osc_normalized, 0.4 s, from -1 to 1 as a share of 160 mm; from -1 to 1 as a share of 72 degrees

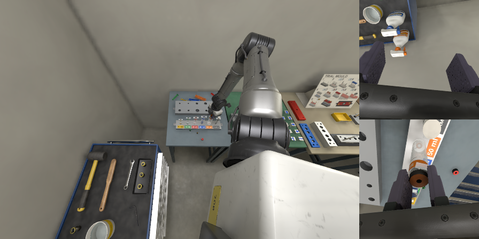R 104 -605 154, 0 0 -100, -69 73 0, 26. L 338 487 673, 0 0 -100, 0 100 0, 94. Base. Head -71 60. Camera 182 -64 920, 16 -48 -86, -95 -32 0

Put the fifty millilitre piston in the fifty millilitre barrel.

[0.000, 0.000, 0.000, 0.000, 0.000, 0.000, 0.23, 0.000, 0.000, 0.000, 0.000, 0.000, 0.000, -1.00, 0.000, 0.000, 0.000, 0.000, 0.000]
